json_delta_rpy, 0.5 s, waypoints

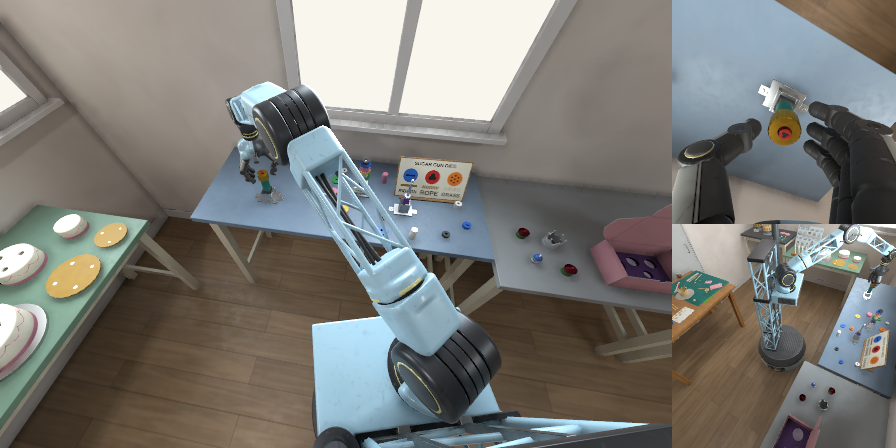R 835 411 955, 0 0 -100, -12 99 0, 61, tips 0 -43 175, 30 40 178, 0 42 178, -30 41 178. Base. Camera 13 196 1686, 58 -7 -81, -11 -99 0

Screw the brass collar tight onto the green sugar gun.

{"arm": {"position": {"x": 2.0, "y": -0.2, "z": 0.0}, "rotation": {"roll": -0.1, "pitch": 0.0, "yaw": 52.9}, "thumb": {"thumb_x": 0.0, "thumb_y": -0.2, "thumb_z": 0.0}, "index": {"index_x": 0.0, "index_y": 0.0, "index_z": -0.2}, "middle": {"middle_x": 0.0, "middle_y": 1.1, "middle_z": -0.1}, "ring": {"ring_x": 0.0, "ring_y": -0.6, "ring_z": -0.9}}, "base": {"forward": 0.1, "left": 0.0, "turn_left": 0.1}}
